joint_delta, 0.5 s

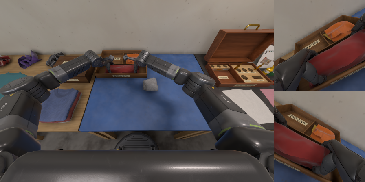R joints 69 11 -76 66 39 -60 64, 629 16 30, 0 19 -98, 100 -1 0, 61, tips 15 10 125, 21 87 125, 4 85 125, -13 87 121, -28 89 109. L joints 71 39 -79 77 56 -48 48, 629 201 30, 0 -19 -98, -100 0 0, 61, tips 14 -9 125, 21 -86 126, 4 -84 125, -13 -86 122, -27 -86 110. Torso joints 296. Base. Head 0 54. Camera 86 1 554, 55 0 -84, 0 -100 0

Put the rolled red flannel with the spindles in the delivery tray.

R503503502507501494501509t501492499i500499500m500504499r500500500l500500500 L503503502507501493503509t502506499i500500500m500494500r500500500l499498499 B500500500
